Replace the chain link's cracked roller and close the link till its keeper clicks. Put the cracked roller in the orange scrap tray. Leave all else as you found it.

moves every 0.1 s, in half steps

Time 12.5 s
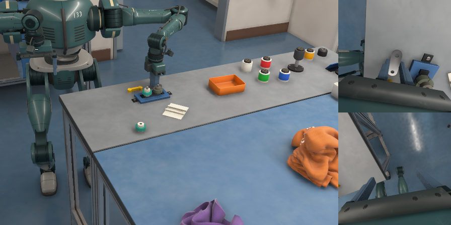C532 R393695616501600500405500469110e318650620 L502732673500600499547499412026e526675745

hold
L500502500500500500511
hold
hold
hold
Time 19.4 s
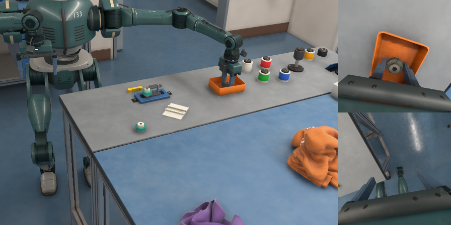C532 R393695616501600500405500469110e318650620 L584730679500600499547499412048e528672730

hold
L500494500
L500484500
L500468500
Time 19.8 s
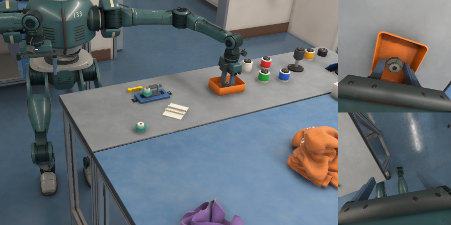C532 R393695616501600500405500469110e318650620 L584728679500600499547499412048e528671730

L500448500
L488434488
L465428467
L443442445502500500509e498476488
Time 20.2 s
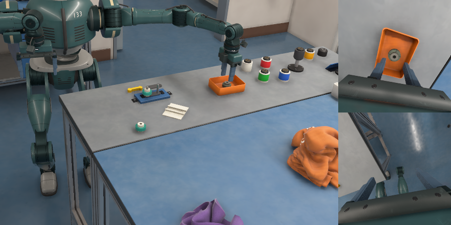C532 R393695616500600500405500469110e318650620 L581716676500600499547499412048e528669730

L429468429e498482484
L423490423500500500500e500488478
L419500421
L417500419
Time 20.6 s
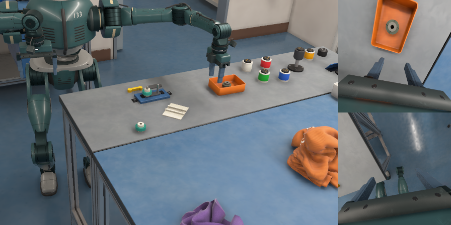C532 R393695616500600500405500469110e318651620 L565711661501600500547499412057e528666725

L417502419
L419502421
L419500421
L417500421
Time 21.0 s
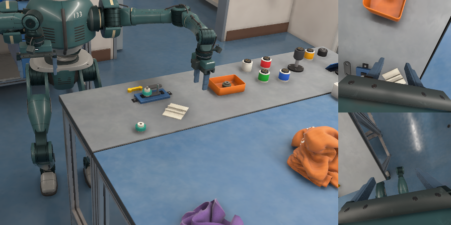C532 R393695616500600500405500469110e318651620 L548712644501600500547500412057e527664715

L419500419e485482436
L419500421e481480432
L419500421e477484430
L419502421e473492426
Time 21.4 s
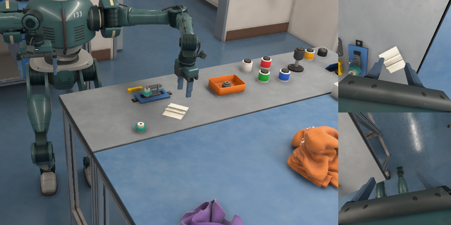C532 R393695616500600500405500469110e318650620 L530712627500600500547500412057e523660701

L419500419e467494427
L419500419e459490423
L419500421
L419500421
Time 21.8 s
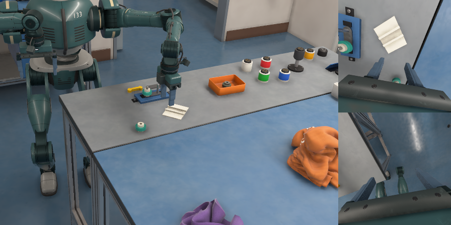C532 R393695616500600500405500469110e318651620 L513712610500600500547500412057e515659684

L419500421
L423504423
L427508429
L441518443498502498500e443510449
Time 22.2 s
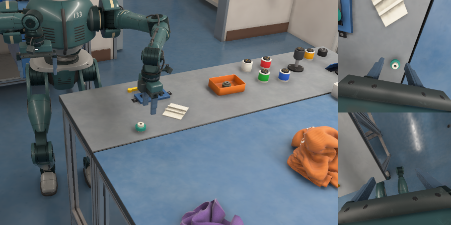C532 R393695616500600500405500469110e318651620 L497712593500600500547500412057e502660668

L461530463e461510467
L482530480498500500500
L494520494
L498510498
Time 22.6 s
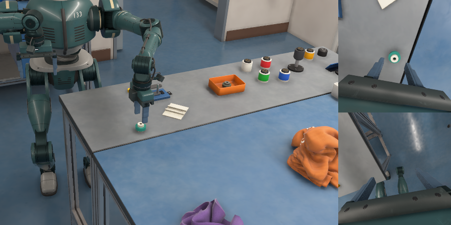C532 R393695616500600500405500469110e318650620 L492718588500600500546500411057e496663663

hold
hold
hold
L502516502
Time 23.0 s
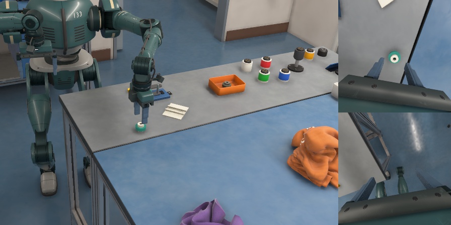C532 R393695616501600500405500469110e318650620 L492718588500600499546499411057e496663663

L502534502
L502548502
L500552500
L500542502
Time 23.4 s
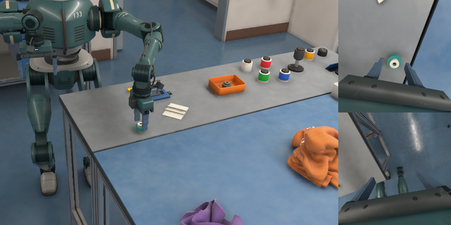C532 R393695616501600500405500469110e318651620 L492727588500600499546499411057e497667663

L500526500
L502510500
L500504500
hold
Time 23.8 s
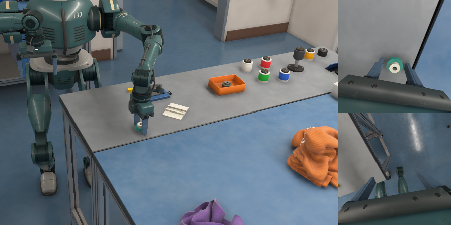C532 R393695616501600500405500469110e318650620 L492731588500600499546499411057e497669663

L500500500500500500460
L500500500500500500460
L500500500500500500460
L500500500500500500460
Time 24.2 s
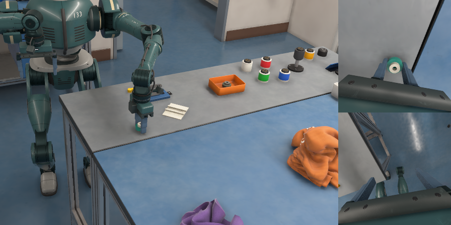C532 R393695616501600500405500469110e318650620 L492731588500600499546499411038e497669663

hold
hold
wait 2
L500488500
L500474500
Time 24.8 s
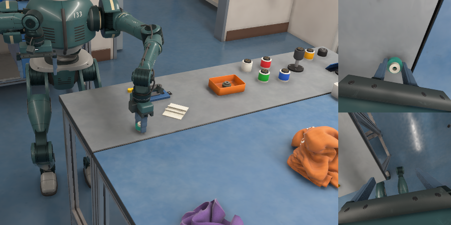C532 R393695616500600500405500469110e318651620 L492729588500600499546499411037e497669663

L500444502e500468504
L502422508e504458510
L509420536e533454537
L515436568e559458563
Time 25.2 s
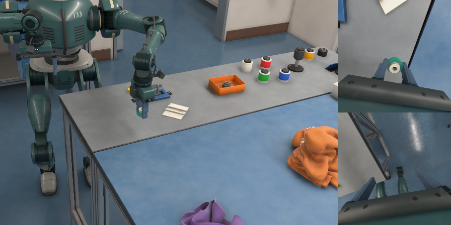C532 R393695616501600500405501469110e318651620 L493715593501600499546499411037e500661666

L524460592e576472585
L524480602e574484591
L524494608e568494593
L524500610e560500597
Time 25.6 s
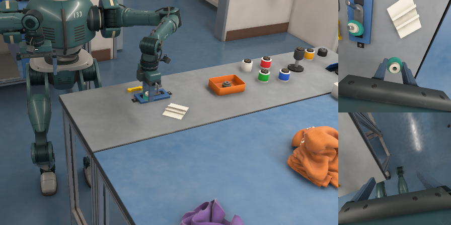C532 R393695616501600500405501469110e318650620 L498710615501600498546498411037e515657685

L526502610e552506597
L526500608
L524500608
L524502606
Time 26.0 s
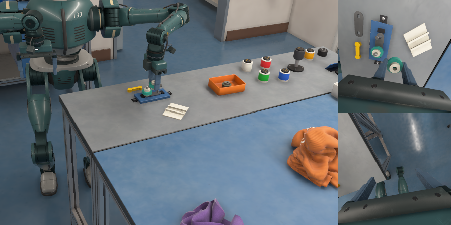C532 R393695616501600500405501469110e318651620 L503710637501600498546498411037e525659706

L522502594
L517502578
L513510558
L509516542
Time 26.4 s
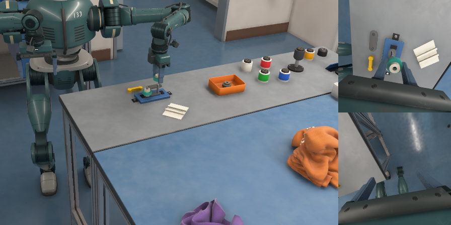C532 R393695616501600500405500469110e318651620 L506712652501600499546498411037e528664723

L504516522
L502510508
L502506500
hold
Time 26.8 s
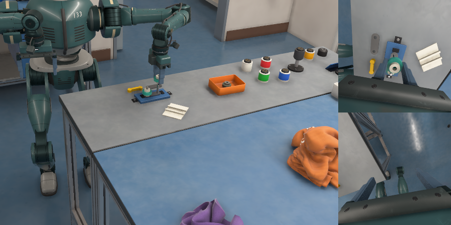C532 R393695616501600500405500469110e318651620 L506714654501600499546499411037e528666726

L500502500
hold
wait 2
L500504500500500502500
L500508498
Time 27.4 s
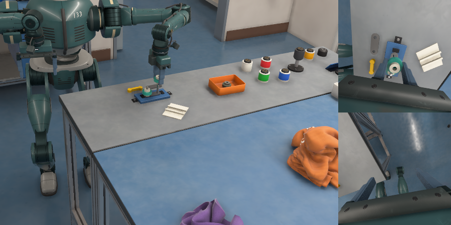C532 R393695616501600500405500469110e318650620 L506714654500600499546499411037e528666726

L500514498
L500520500
L500536502
L500550500
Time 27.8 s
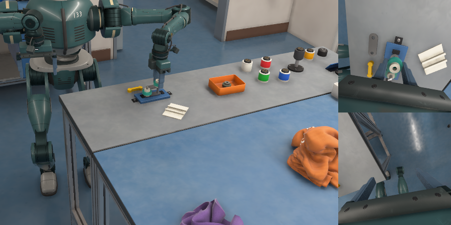C532 R393695616501600500405500469110e318650620 L506720654500600499546499411037e528667726

L500548500
L500536500e500502500
L500520500e500496502
hold
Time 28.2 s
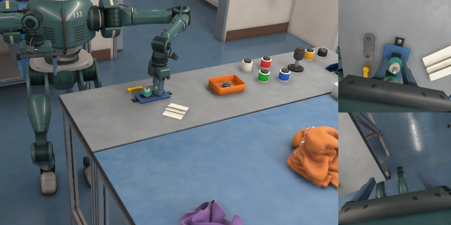C532 R393695616501600500405500469110e318651620 L506727654500600499546499411037e528668726

hold
L500500500
L500500500500500500512
hold
hold
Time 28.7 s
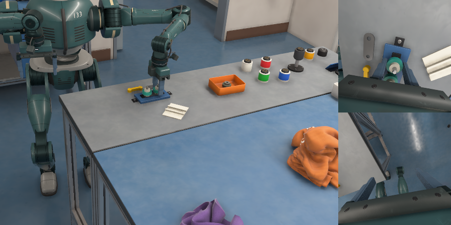C532 R393695616501600500405500469110e318651620 L506727654500600499546499411046e528668726

hold
L500498500
L500488500
L500474500
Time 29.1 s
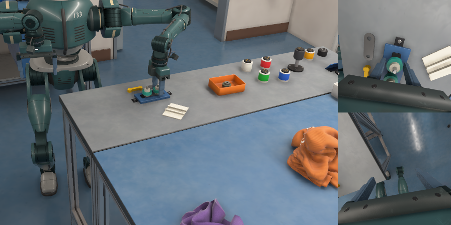C532 R393695616501600500405500469110e318651620 L506726654500600499546499411049e528668726

L500452500
L500436502
L496440518
L493458540500500500493
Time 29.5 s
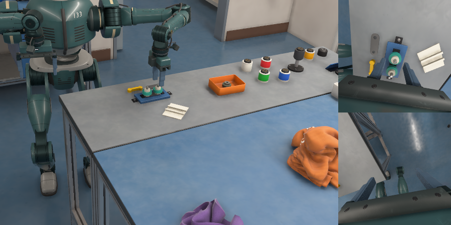C532 R393695616501600500405500469110e318651620 L506715655500600499546499411049e528666727

L487478560
L485498570
L485526568
L487548558
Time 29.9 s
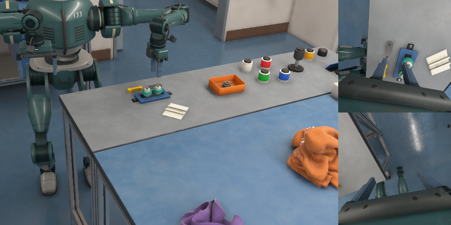C532 R393695616501600500405500469110e318651620 L503714669500600498546498411042e527671740

L493552536
L496542514
L500528502
L500516500
